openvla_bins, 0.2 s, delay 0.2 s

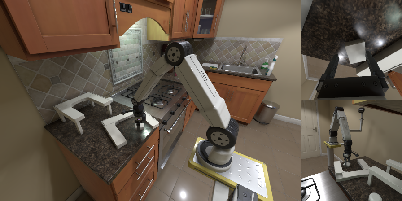R -71 161 765, 0 86 51, 3 -51 86, 68. Camera 557, 0 -86 -50

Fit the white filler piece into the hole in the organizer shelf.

127 121 130 127 122 124 255
